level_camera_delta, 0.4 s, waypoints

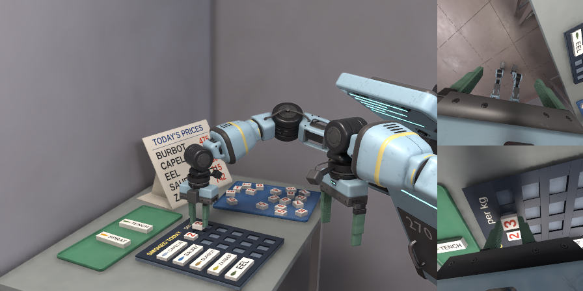R -57 689 1504, 0 100 0, 88 0 -47, 33. L 264 492 1043, 0 100 0, -34 0 94, 110. Base. Camera 741, 0 28 96, 100 0 0

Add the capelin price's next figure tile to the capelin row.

R499514500500499500494 B500500500
